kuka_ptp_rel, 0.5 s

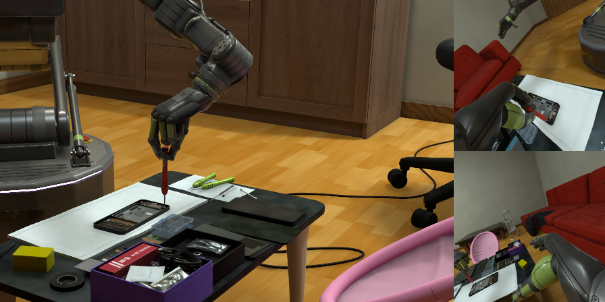R joints 30 38 -24 82 101 -42 1, 580 -169 519, 6 86 -50, 97 6 22, 96, tips 15 -12 123, 21 106 124, 4 106 125, -13 107 122, -28 104 102. L joints 55 34 -43 37 97 -83 -92, 556 307 392, -2 -11 -99, -17 98 -10, 0, tips 13 -41 124, 24 -57 126, 6 -53 125, -11 -43 56, -22 -42 51. Torso joints 13. Camera 1878 70 796, -93 25 -28, 26 97 2

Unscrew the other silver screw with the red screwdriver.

L: PTP_REL {A1 0.15, A2 0.06, A3 0.04, A4 0.13, A5 -0.05, A6 -0.15, A7 0.21}
